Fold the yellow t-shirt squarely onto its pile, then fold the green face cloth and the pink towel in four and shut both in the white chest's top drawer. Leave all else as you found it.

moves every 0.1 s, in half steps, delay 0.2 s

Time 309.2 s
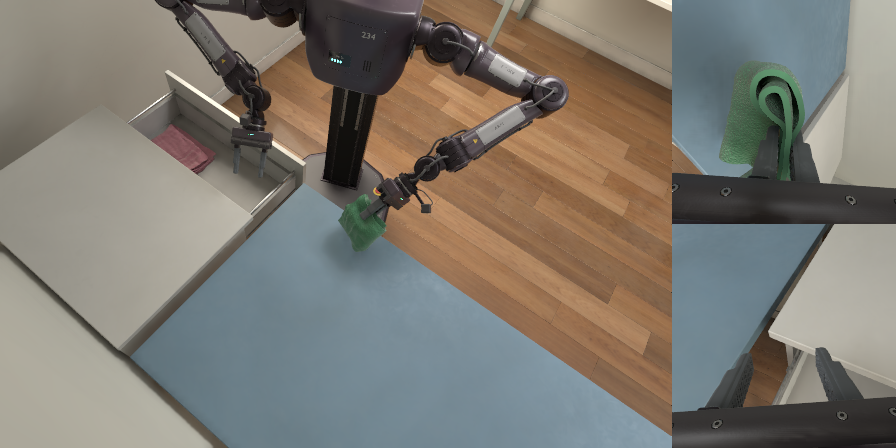C560 R453765439490563423401500513061e402689538 L537756402428561466445420475010e651695462

R462512529492508502500 L478492517503528490500e481502466
R465514528492506502500 L479494520500528493500e481504470
R466514526493506500500 L480494518500528493500e478512471
R481508517496504500500 L476496521501528491500e475514467
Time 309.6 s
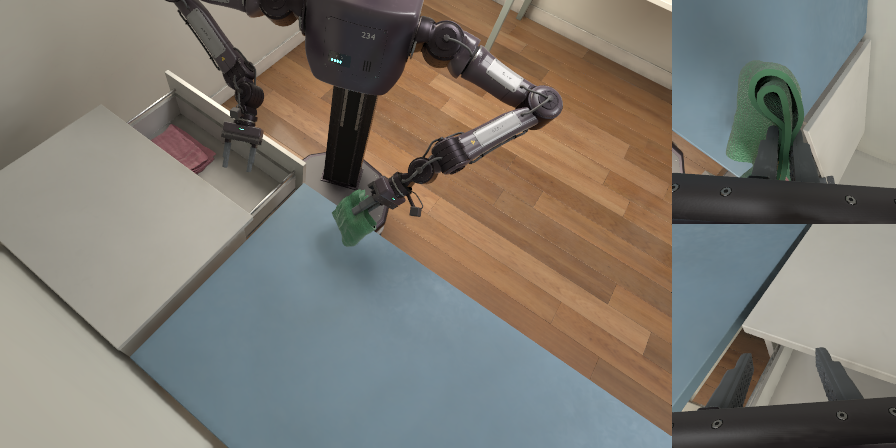C560 R445767444485558420402500518061e403687542 L533755405427566480436425483010e647697455

R494502506 L476494521500528493500e474510466
L475494522500528493500e472506465
L474496524500528493500
L475496527500528493500
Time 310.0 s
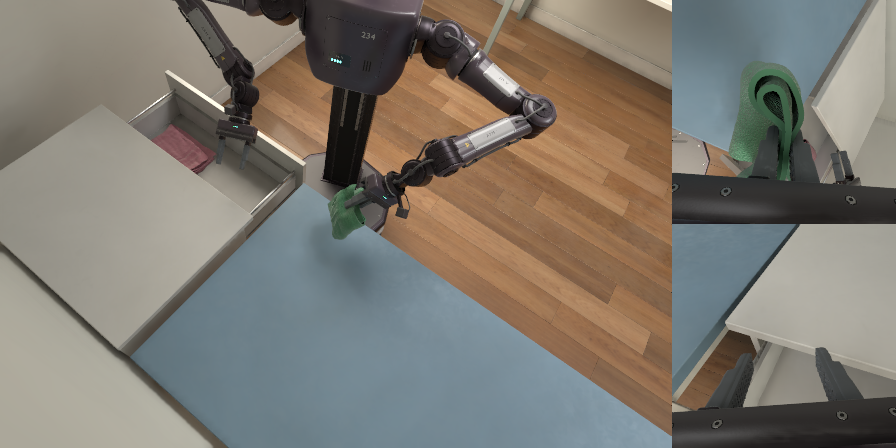C560 R441769447484556419402500520061e403687543 L527753409429570498430428499010e641699448

L477496528500528493500
L476496530500528493500
L477498528499526495500
L487498518498516496500
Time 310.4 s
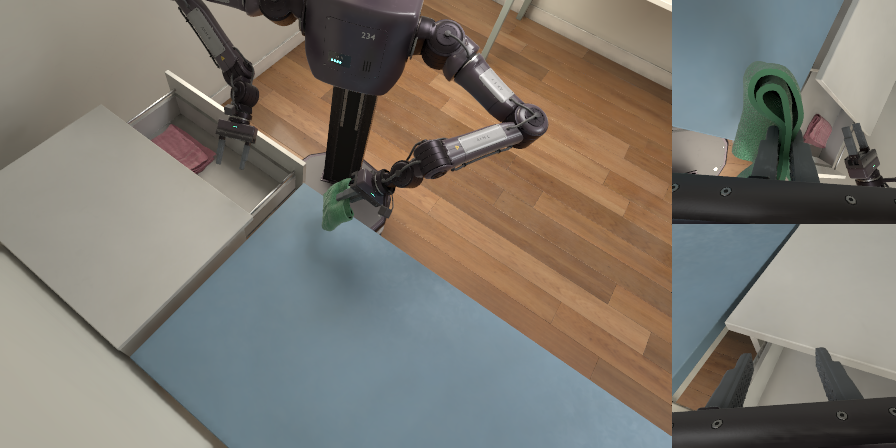C560 R441769447483556419402500520061e403687543 L521753415433573513428432513010e634700441

hold
hold
hold
hold
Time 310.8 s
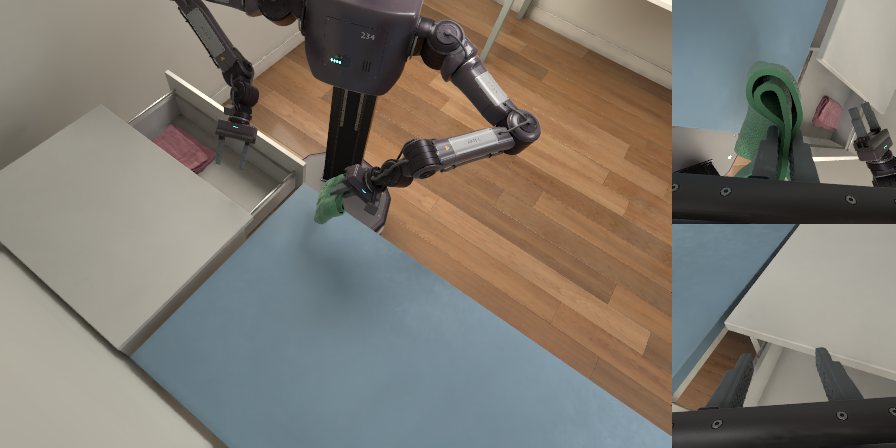C560 R441769447484556419402500520061e403687543 L519753417435574517428433518010e631700439

hold
R502500501 L502500501
R504500500
hold
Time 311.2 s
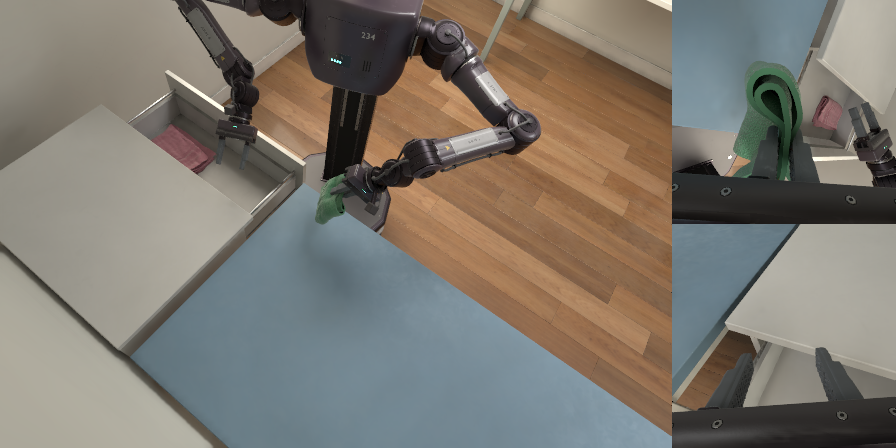C560 R441769447484556419402500520061e403687543 L519753417435574517428433518010e631700439

hold
L502498501
hold
hold
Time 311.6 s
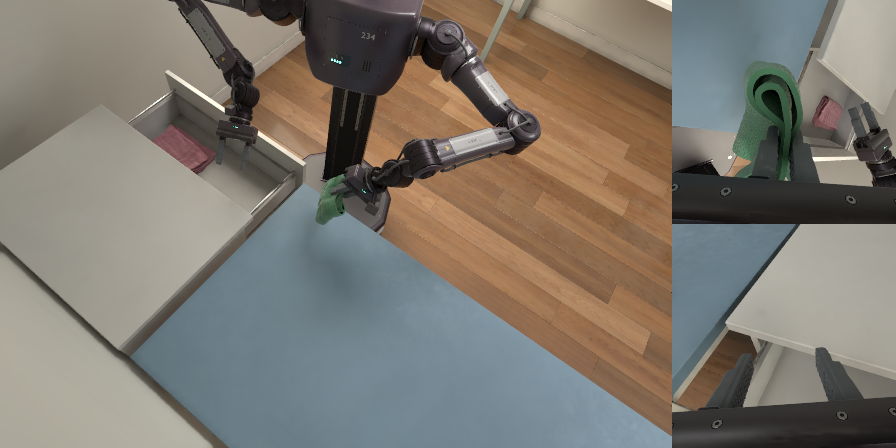C560 R442769446483556419402500520061e403687542 L519753417435574517428433518010e631700439

hold
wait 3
B500499499
B496493491
B489483476
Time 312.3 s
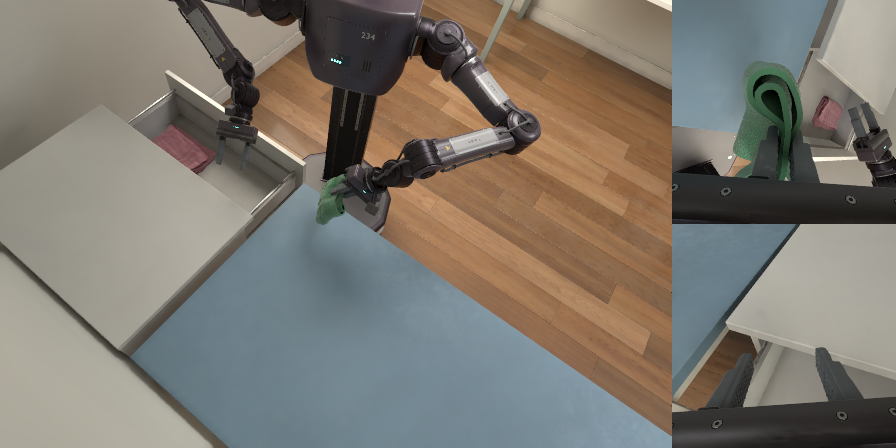C560 R442769447483556419402500520061e403687542 L519753417435574517428433518010e631700439

L496498507498502499500 B480471460
B473461447
B469454439
B467452435
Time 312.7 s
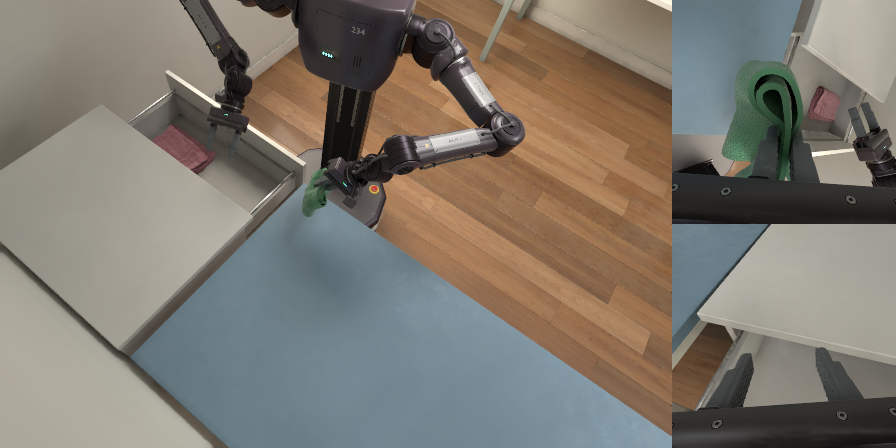C560 R421769473472556422406500533061e396687568 L493753433438574526431433528010e611700439

B467453436
B470458441
B476466451
B483476465
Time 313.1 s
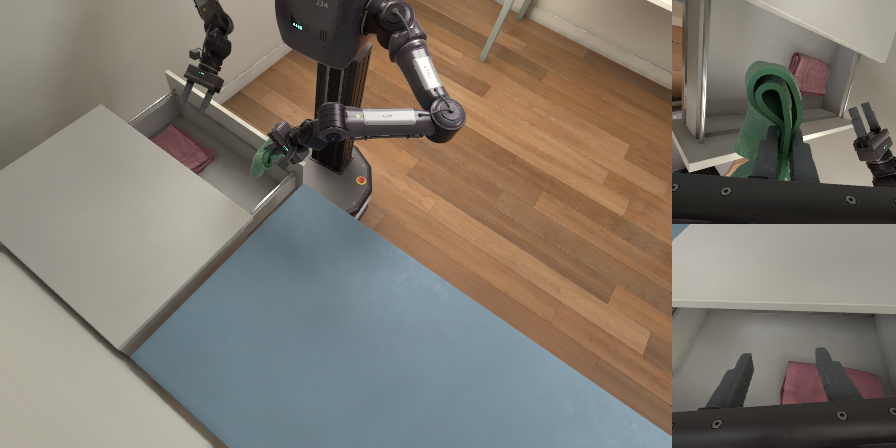C560 R397769516458556428414500550061e391687614 L461753463445575536438434541010e577700445

B491487482
hold
hold
hold
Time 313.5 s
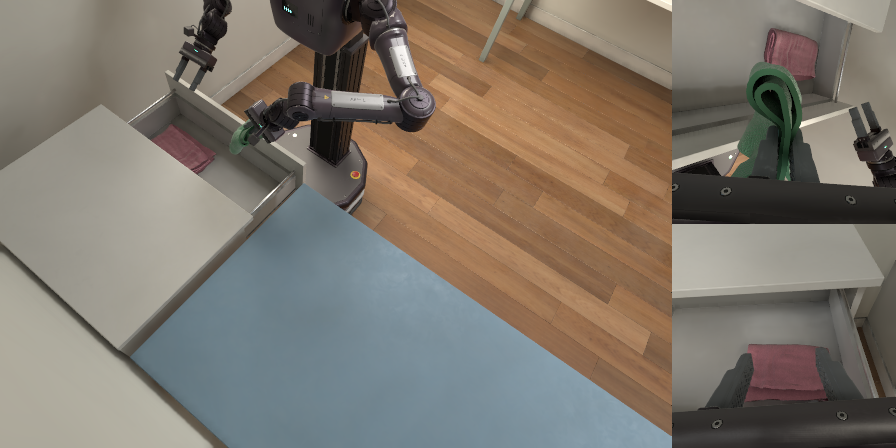C560 R393769527455556430416500555061e392688629 L454753471446575539440433544010e566700449

hold
hold
hold
hold
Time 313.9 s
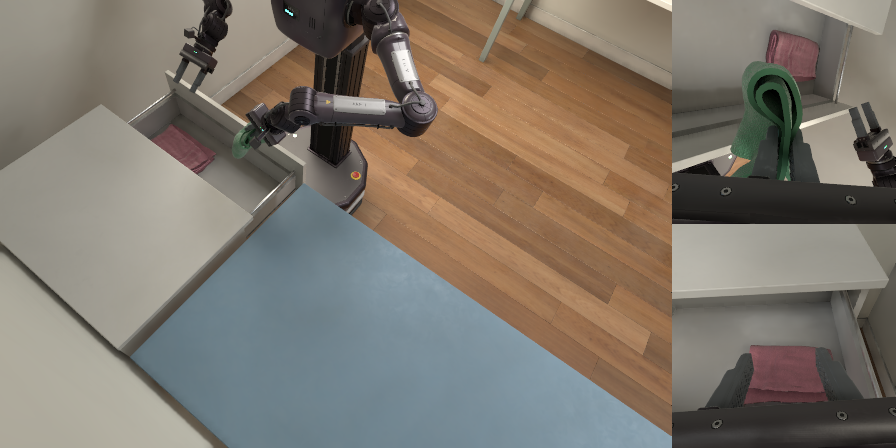C560 R393769526455556431416500555061e392687629 L454753470446575539440433544010e566700449

hold
hold
hold
hold
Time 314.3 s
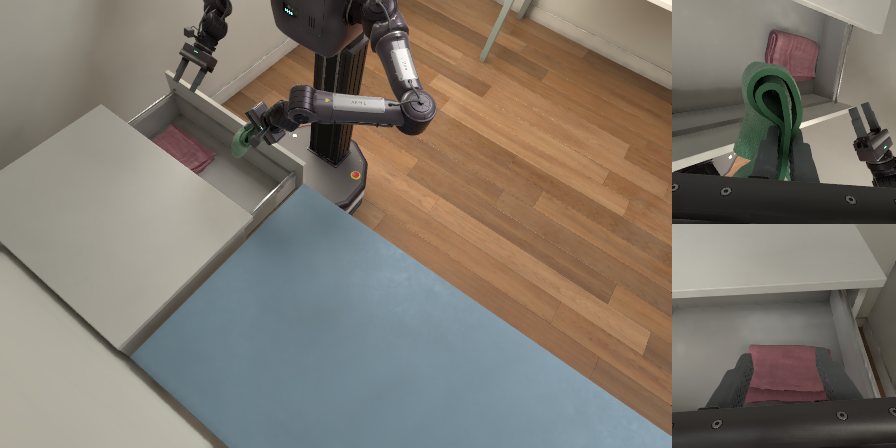C560 R393769526455556431416500555061e392687629 L454753470446574539440433544010e566700449

hold
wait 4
R509500517496502502500 L477502503
R516502532492502505500 L454506508
R517506538491502507500 L446510510
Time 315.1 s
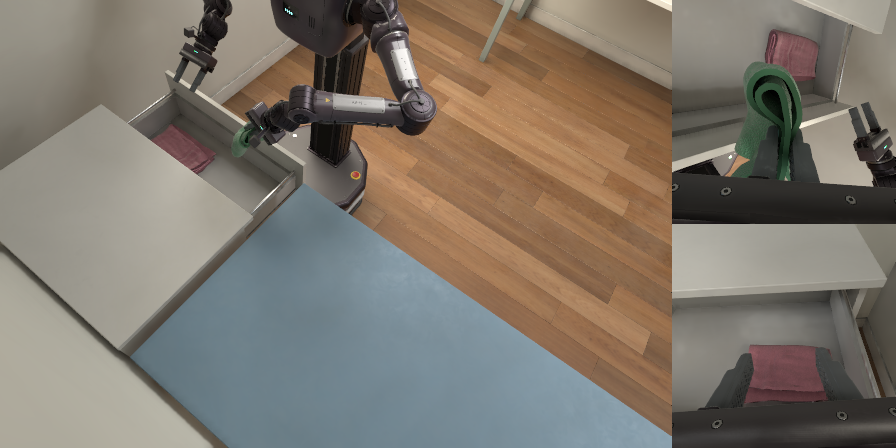C560 R394769527454555430416500555061e392687629 L452753470446574539440433544010e564701448

R515506537491504507500 L447512508497502501500
R516508535491504507500 L451516508
R517510533490502508500 L455520509
R516512532490502508500 L457522510498502499500
